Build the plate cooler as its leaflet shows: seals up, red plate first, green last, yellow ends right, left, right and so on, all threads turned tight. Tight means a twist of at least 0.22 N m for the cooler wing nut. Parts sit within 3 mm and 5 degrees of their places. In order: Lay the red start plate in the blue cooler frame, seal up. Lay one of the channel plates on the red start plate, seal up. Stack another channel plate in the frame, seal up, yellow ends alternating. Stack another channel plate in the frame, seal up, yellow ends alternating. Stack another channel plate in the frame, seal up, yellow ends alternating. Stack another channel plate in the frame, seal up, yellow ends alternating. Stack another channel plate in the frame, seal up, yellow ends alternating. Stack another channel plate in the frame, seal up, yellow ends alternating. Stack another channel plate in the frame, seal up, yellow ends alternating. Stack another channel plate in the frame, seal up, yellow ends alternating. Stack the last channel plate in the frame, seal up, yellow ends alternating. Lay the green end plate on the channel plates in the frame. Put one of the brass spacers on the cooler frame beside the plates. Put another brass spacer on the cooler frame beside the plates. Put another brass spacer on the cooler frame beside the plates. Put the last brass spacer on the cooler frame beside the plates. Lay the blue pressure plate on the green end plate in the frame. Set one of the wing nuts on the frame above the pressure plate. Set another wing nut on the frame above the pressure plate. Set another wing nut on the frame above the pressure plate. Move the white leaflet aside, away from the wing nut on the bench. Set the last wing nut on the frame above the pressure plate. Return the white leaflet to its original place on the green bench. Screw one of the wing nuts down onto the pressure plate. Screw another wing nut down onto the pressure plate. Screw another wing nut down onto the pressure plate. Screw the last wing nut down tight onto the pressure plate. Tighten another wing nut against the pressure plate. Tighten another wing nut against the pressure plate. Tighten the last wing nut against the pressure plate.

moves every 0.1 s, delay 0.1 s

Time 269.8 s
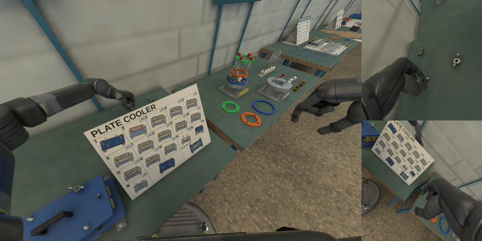C548 R577557297500600500426500567024t515519624i515574625m506543574r490540566l478539560e634549228 L423620378499600501447500415005t514468624i516441626m506456570r490460562l479460556e382555287 E497546

L484486441499509499500m500500497r500500497l501499498
L485487440499509500500m500500497r500500497l500500498
L485487441499509500500
L484487441499509499500m500500497r500499497l500500498
L484487441499509499500
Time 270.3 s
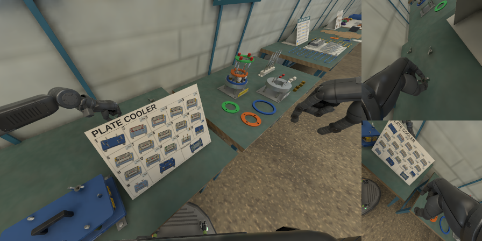C548 R577558297500600500426500567024t515519624i515574625m506543574r490540566l478539560e635549229 L415613347500600501434500425005t515469624i516441626m507456566r490459558l479460553e365553261 E497546

L485487441499509500500
L485486440499509500500m500499497r500499499l500499499
L485487441499509500500
L484487442499509499500
L484487441499509499500r499499499l500499499e501506441
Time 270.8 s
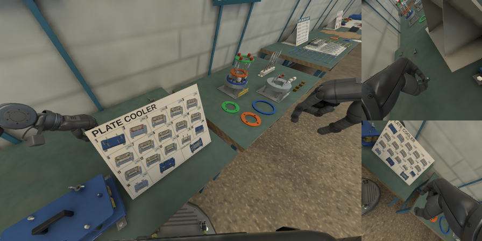C548 R577557297500600500426500567024t515519624i515574625m506543574r490540566l478539560e635549229 L407607315500600501423500436006t515469624i516441626m507455563r490458557l478459552e359554230 E497546

Re501504503 L485487442499510500500e506510442
L485487443499510500500e511511444
L485487443499509500500e515510445
L484488442499509500500e519511446
L485487443499509499500e522510450
